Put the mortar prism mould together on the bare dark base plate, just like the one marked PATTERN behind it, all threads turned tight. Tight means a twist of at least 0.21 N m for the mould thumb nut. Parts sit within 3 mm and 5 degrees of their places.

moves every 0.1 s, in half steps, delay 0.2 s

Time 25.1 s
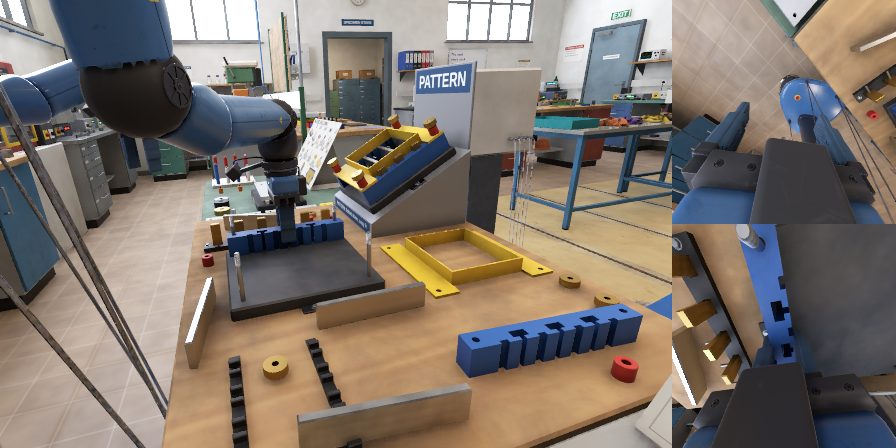C520 R473569423501600500530500404028e451497346 L386538465500600500579500439094e359497391

R498500501500500500516
hold
R500502500
hold
R499502498
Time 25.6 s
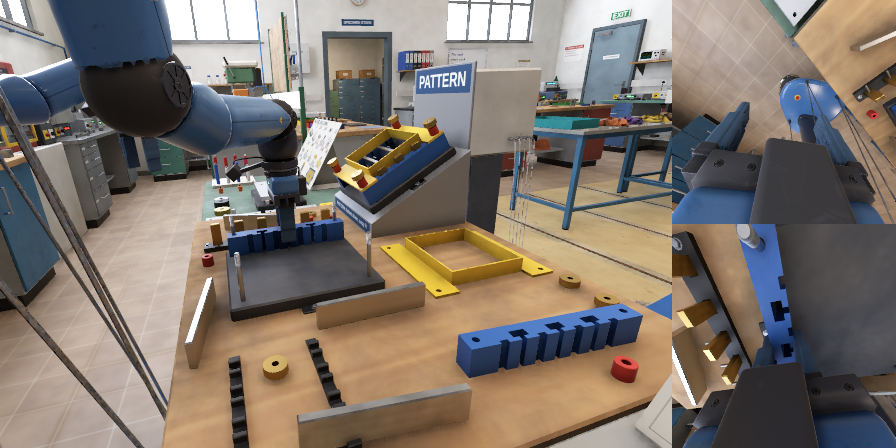C520 R473569423501600500530500404028e452496347 L385537464500600500579500439094e359497391

hold
hold
hold
hold
hold
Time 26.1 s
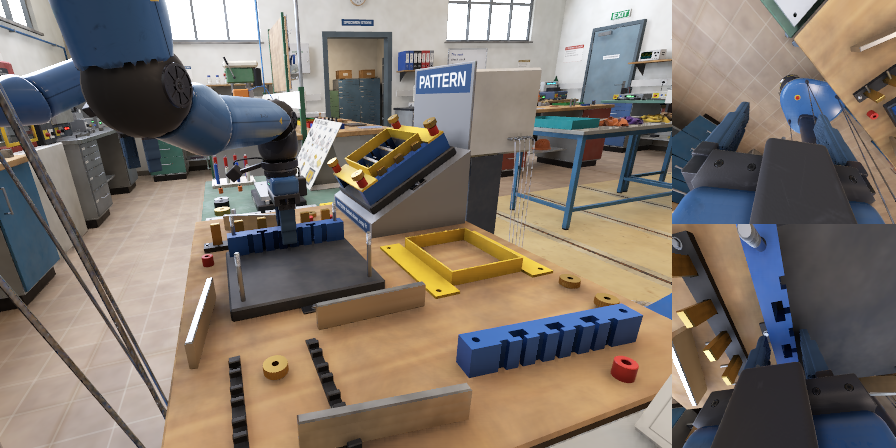C520 R473569423501600500530500404044e452496347 L385538465500600500579500439094e359497391

R500496500
R500486500
R500472500
R504444495
R510420490
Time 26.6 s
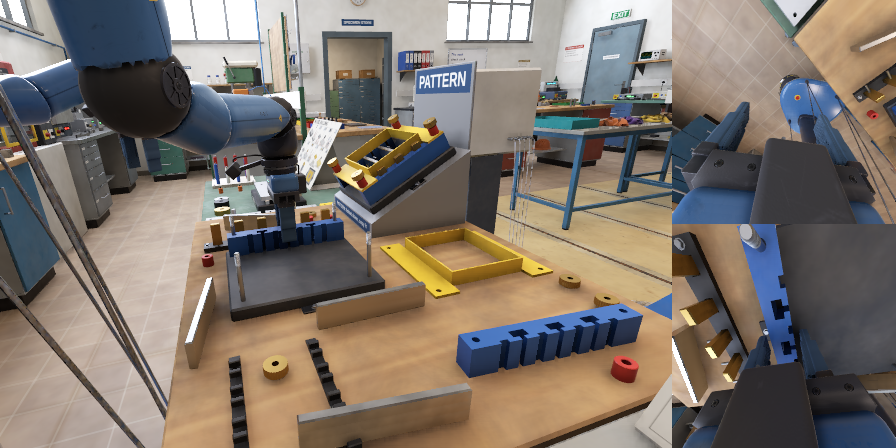C520 R473567423501600500530500404044e451497346 L385538465500600500579500439094e359497391

R533420471
R558436447500502500500
R575464430
R586488421498502501500
R589500419
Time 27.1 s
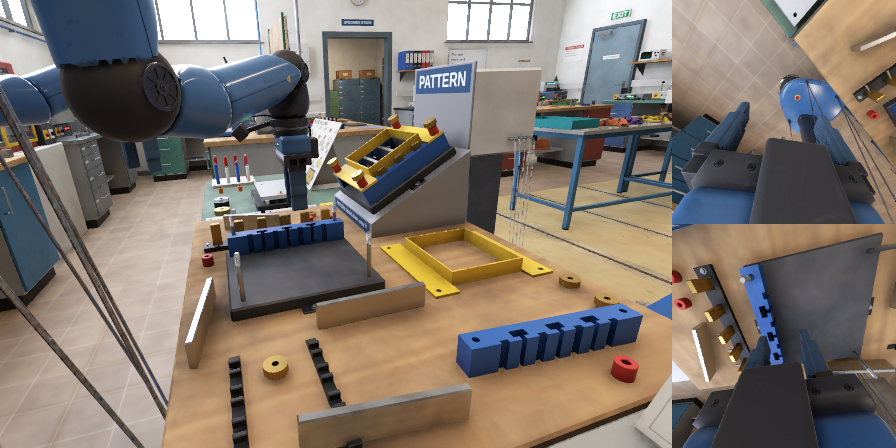C520 R483549415501600501529501404044e451497342 L385538465500600500579500439094e359497391

R590502416499502498500
R588502418499502498500
R588500418497502500500
R590500416497502500500
R591500418499504498500
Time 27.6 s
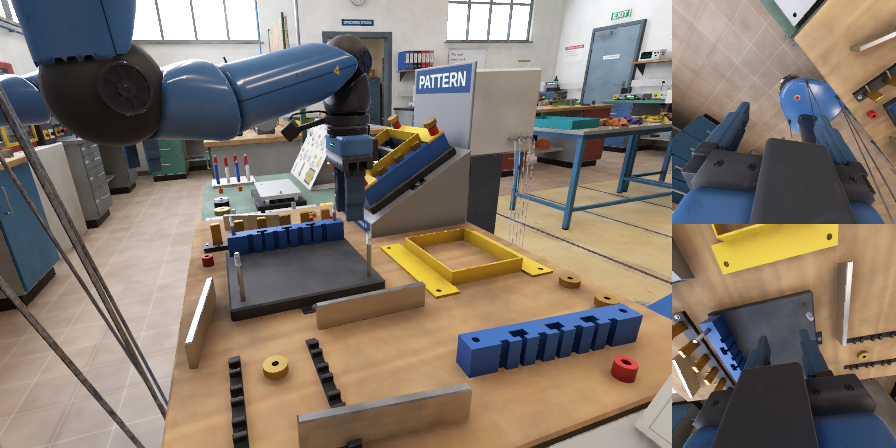C520 R507548393500600501527501404044e450497337 L385538465500600500579500439094e359497391

R591502418
R591502418
R588500418497502500500
R588500418
R590500416499502498500
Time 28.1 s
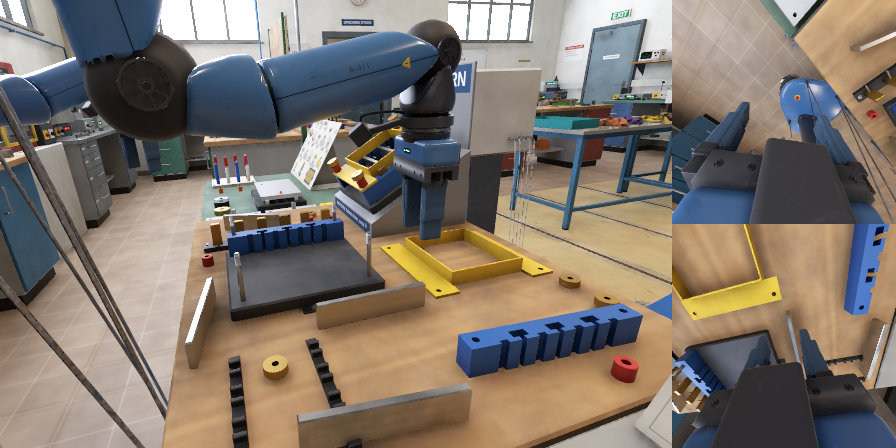C520 R530548373500600501525501403044e457497339 L385538465500600500579500439094e359497391

R590502416499504498500
R588512420
R583526424
R562552442
R537572465499502498500
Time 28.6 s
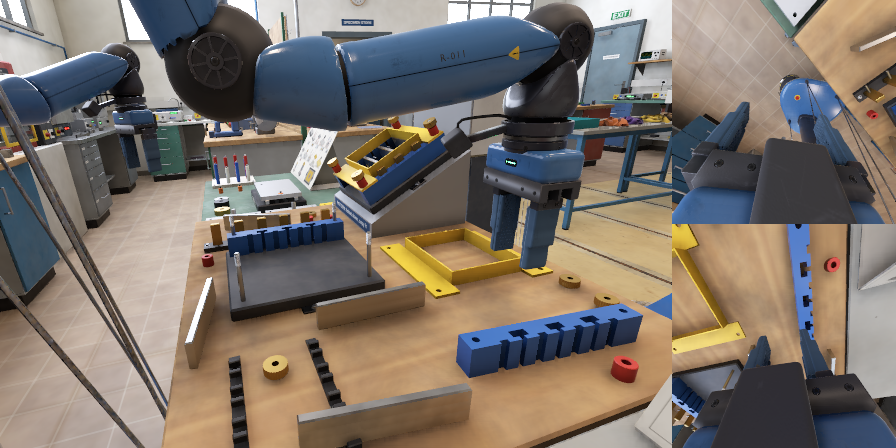C520 R557550349499600501523501403044e476493339 L385538465500600500579500439094e359497391

R515564484
R505542496
R500522500
hold
hold
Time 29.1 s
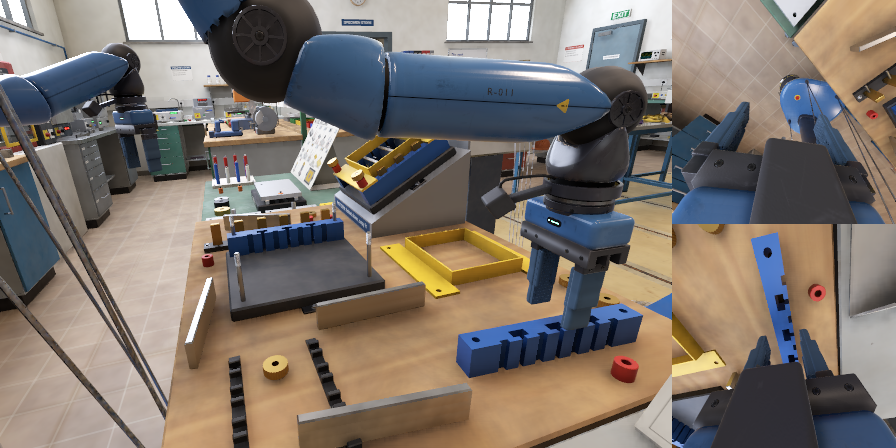C520 R564565342500600501522501402044e486489338 L386538465500600500579500439094e359497391

hold
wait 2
R502500499
hold
R500500500
hold
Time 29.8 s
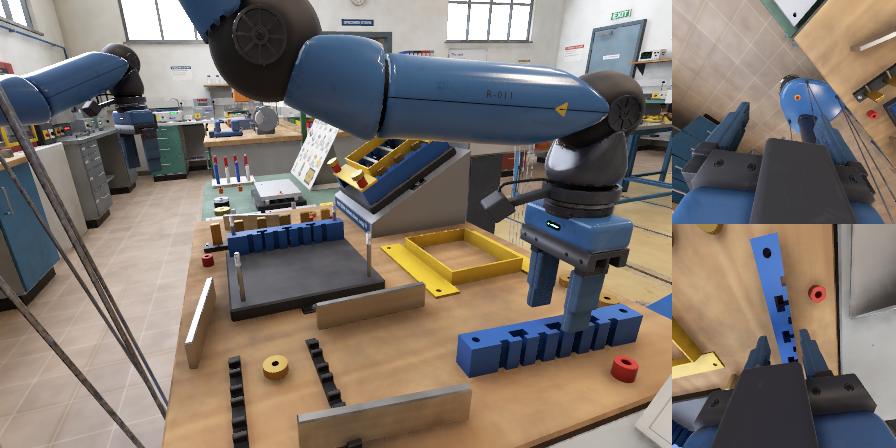C520 R564565342500600500522500402044e486489338 L385538465500600500579500439094e359497391

hold
R499508498
R499518498498500501500
R499528498
R500534500
R500530500
R500520500
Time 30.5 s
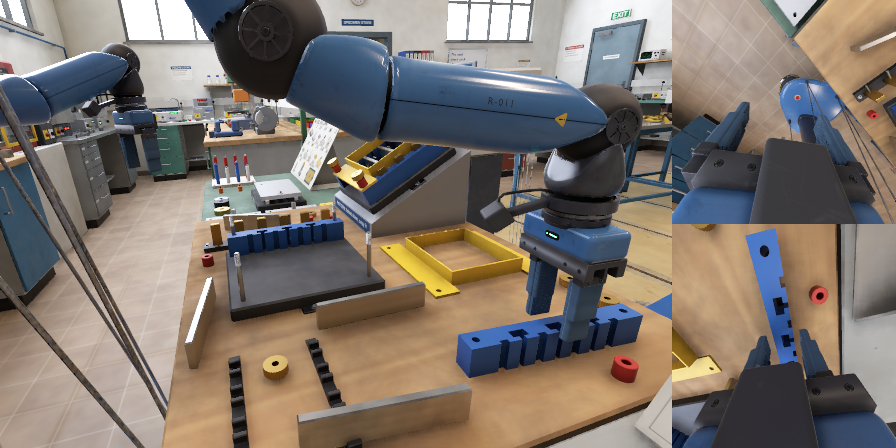C520 R564569342499600500522500402044e488488338 L385538465500600500579500439094e359497391

hold
hold
hold
hold
R500500500500500500460
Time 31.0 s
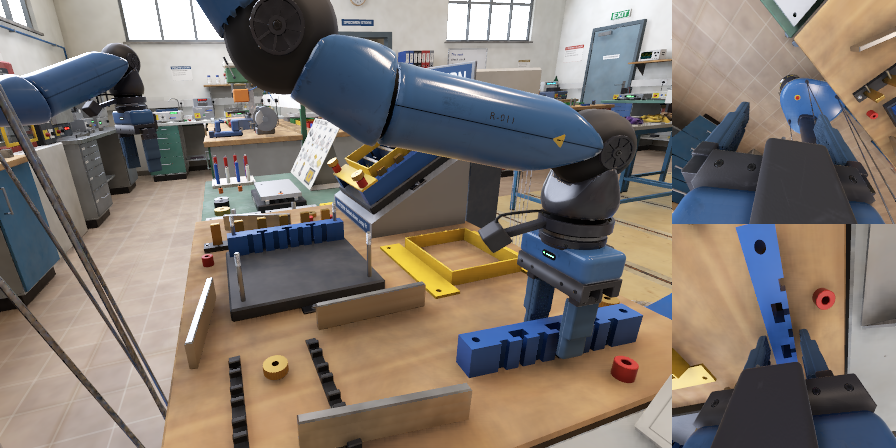C520 R564574342500600500522500402044e489487338 L386538465500600500579500439094e359497391

R500500500500500500460
R500500500500500500460
hold
R500500500500500500467
hold
R500498500
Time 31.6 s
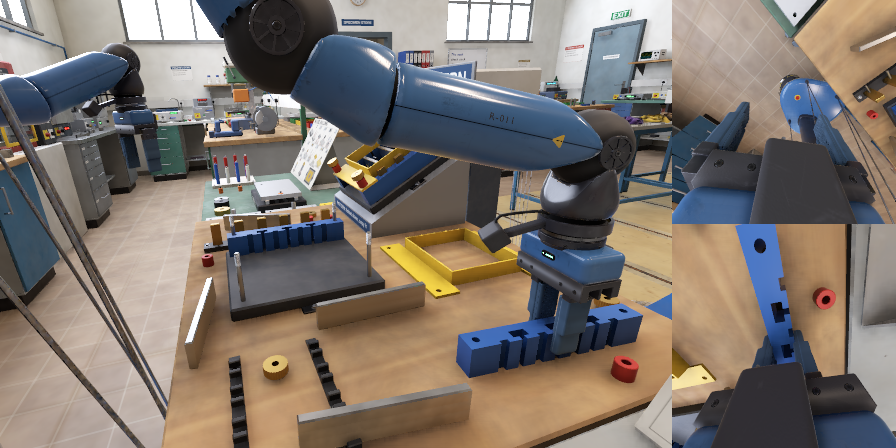C520 R564574342500600500522500402028e489487338 L385538465500600500579500439094e359497391

R500488500
R500474500500498500500
R498446501499488498500
R498418504500474497500
R482390513502452499500
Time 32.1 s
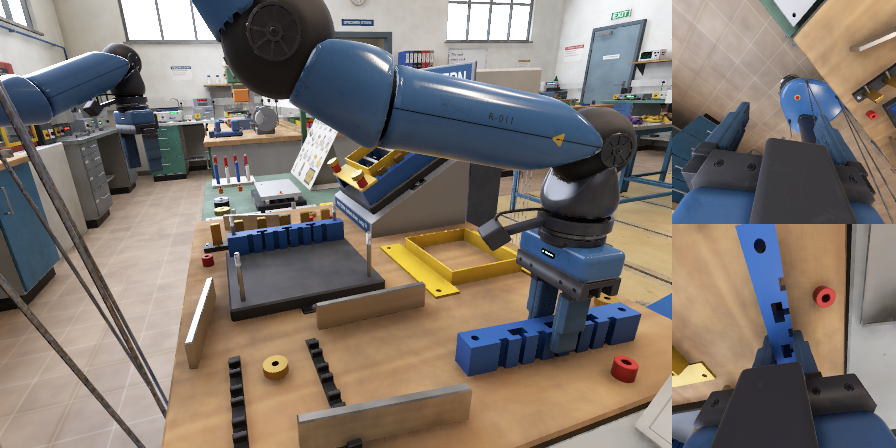C520 R564573342499600500524500403028e488488338 L386537465500600500579500439094e359497391

R468386521500432500500
R453406530499422498500
R442430536502420499500
R440448540500418500500
R438462541500418500500
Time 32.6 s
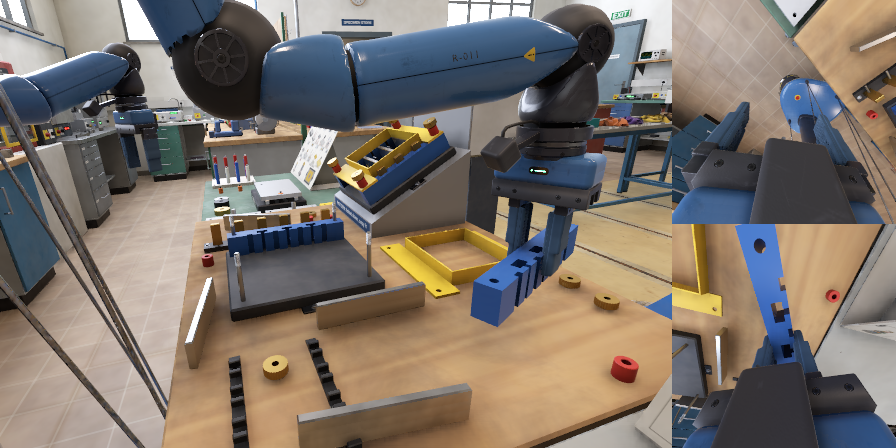C520 R555549347500600499574500432028e477492338 L386537465500600500579500439094e359497391

R435472540500418500500
R437478539502418499500
R437482539502418499500
R434486539500418500500
R434488539500418500500
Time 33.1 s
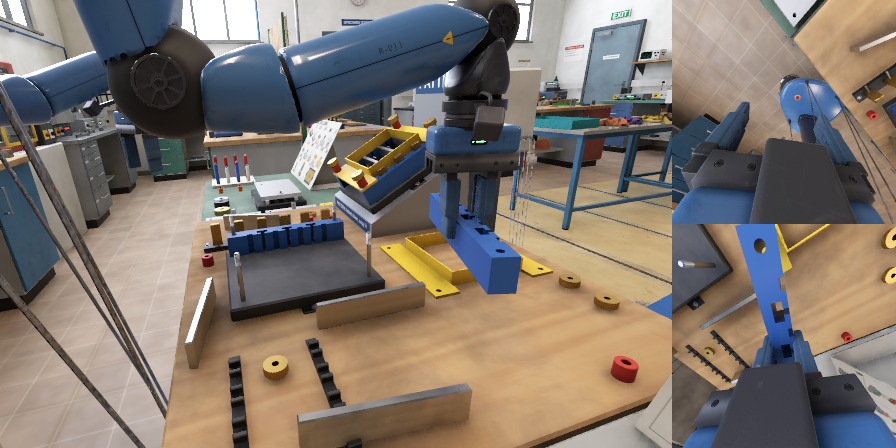C520 R538544358500600500600500508028e462496339 L386537465500600500579500439094e359497391

R436488537501420502500
R435488536501420502500
R430490537500418500500
R426490537500418500500
R423490537501420502500
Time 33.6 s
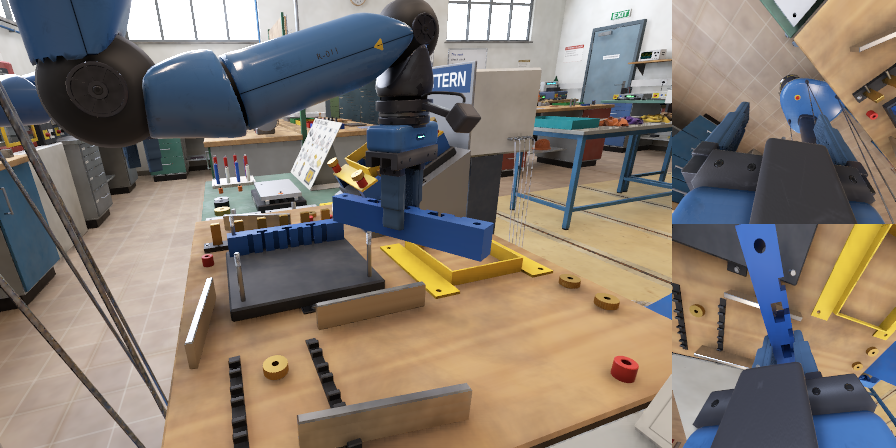C520 R520543368500600499563501578028e449497336 L386538465500600500579500439094e359497391

R415488533501420502500
R408490530501422502500
R410494519501434502500
R420498509501450502500
R448504504500472500500
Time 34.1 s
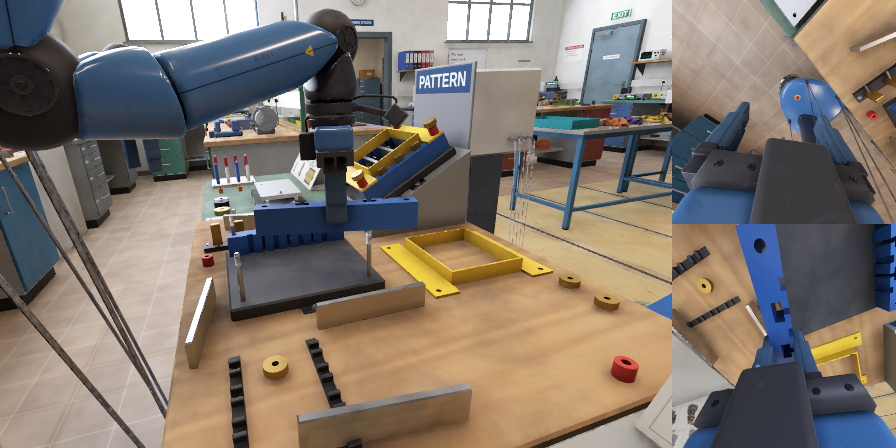C520 R497543378500600499489501599028e438496327 L386538465500600500579500439094e359497391

R476508501500490500500
R494502499
R500494500
R500490500500500500500
hold
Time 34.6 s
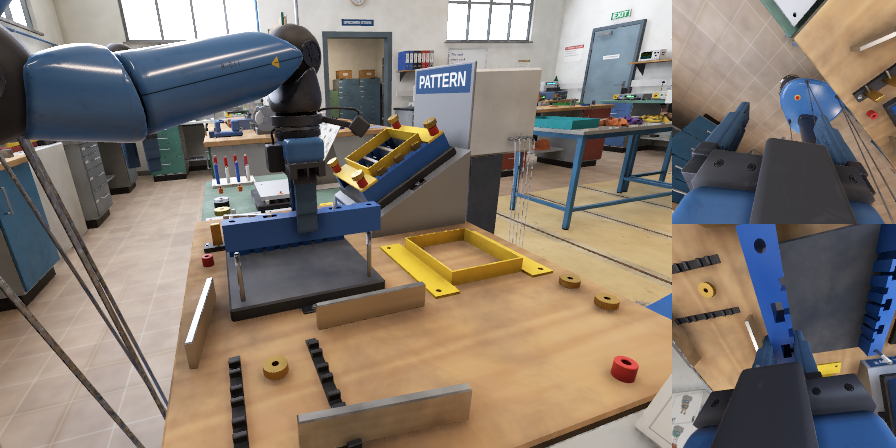C520 R488547378500600500470500595028e434495319 L386537465500600500579500439094e359497391

hold
R497488500
hold
R498488501
hold
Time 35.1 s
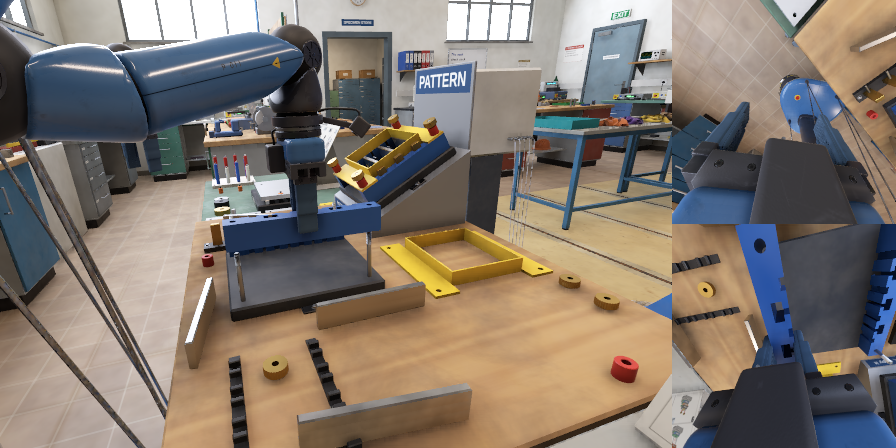C520 R487547378500600500470500595028e434495319 L386538465500600500579500439094e359497391

R497488500
hold
hold
R497488500
R497492500
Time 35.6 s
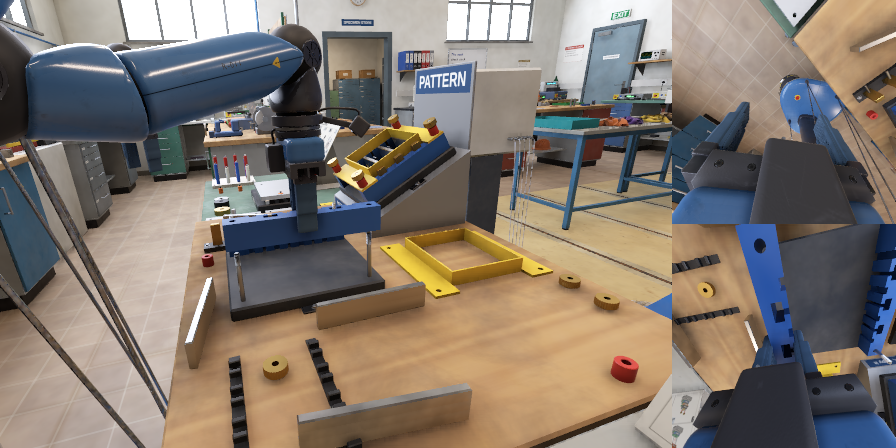C520 R487547378500600500470500595028e434495319 L386538465500600500579500439094e359497391

R497496500
R497498500500500497500
R499498498
R499500498
R497500500
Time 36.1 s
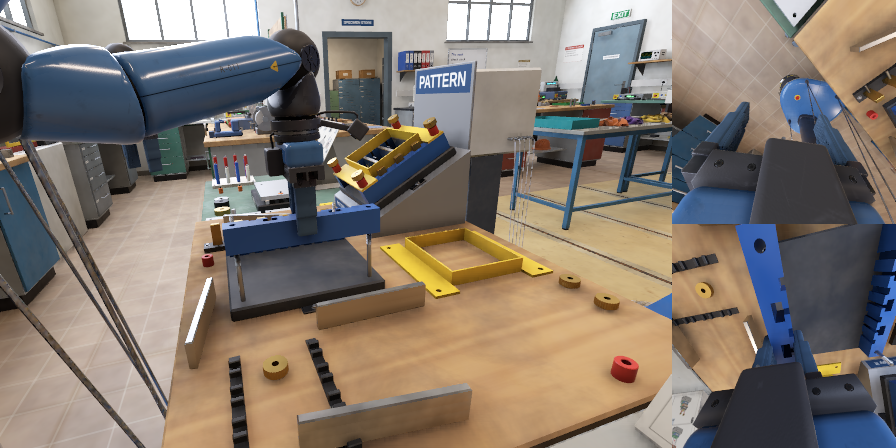C520 R487548378501600500470500595028e433494319 L386538465500600500579500439094e359497391

R498500501
R499500498
R499498498
R497498500
R498500501
